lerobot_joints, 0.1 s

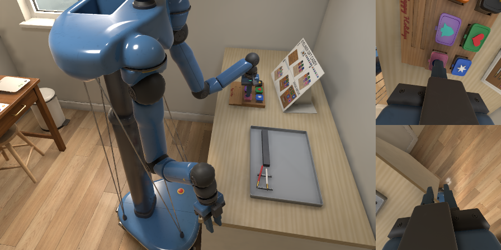R joints 40 -6 136 0 -114 0, 332 -427 960, 22 -18 -96, -64 -77 0, 28. L joints 32 14 102 0 -114 61, 451 451 907, 5 3 -100, 100 7 5, 0. Torso joints 697. Base. Camera 335 -897 1840, -14 73 -67, 99 17 -1
{"right_j1.pos": 40.0, "right_j2.pos": -5.9, "right_j3.pos": 136.4, "right_j4.pos": 0.0, "right_j5.pos": -113.9, "right_j6.pos": 0.0, "right_grip.pos": 29, "left_j1.pos": 32.4, "left_j2.pos": 14.5, "left_j3.pos": 102.4, "left_j4.pos": 0.0, "left_j5.pos": -113.8, "left_j6.pos": 61.4, "left_grip.pos": 0, "t1.pos": 697.2, "forward.pos": 0.0, "left.pos": 0.0, "turn_left.pos": 0.0}

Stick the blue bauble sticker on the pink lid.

{"right_j1.pos": 40.0, "right_j2.pos": -5.9, "right_j3.pos": 136.4, "right_j4.pos": -0.1, "right_j5.pos": -113.9, "right_j6.pos": 0.0, "right_grip.pos": 29, "left_j1.pos": 32.3, "left_j2.pos": 14.6, "left_j3.pos": 102.0, "left_j4.pos": -0.1, "left_j5.pos": -114.0, "left_j6.pos": 61.4, "left_grip.pos": 0, "t1.pos": 697.2, "forward.pos": 0.0, "left.pos": 0.0, "turn_left.pos": 0.0}
